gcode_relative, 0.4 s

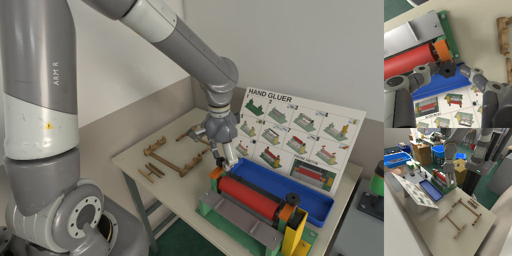R 480 -81 1029, 1 0 -100, 51 86 1, 42, tips 0 -34 175, 30 125 157, 0 32 178, -30 118 163. Base. Camera 16 -368 1518, 64 54 -55, 59 -80 -10

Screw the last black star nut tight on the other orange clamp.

G91 G1 X-0.3 Y-0.1 Z0.3 A0.0 B0.0 C0.0 S36.6
M100 (thumb) 0.0 3.6 0.5
M100 (middle) 0.0 -3.4 -0.1
M100 (ring) 0.0 2.4 -2.1
